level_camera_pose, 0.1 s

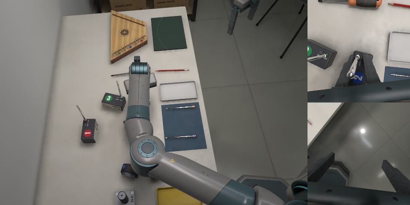R 362 915 946, 0 100 0, 77 0 64, 128. L -103 1058 663, -7 97 22, 95 0 30, 23. Camera 1126, -4 86 51, 100 4 0
R591729486500600500577500564128 L474764416493597522595500530023

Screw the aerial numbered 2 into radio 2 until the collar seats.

L474764416493597522595500532023
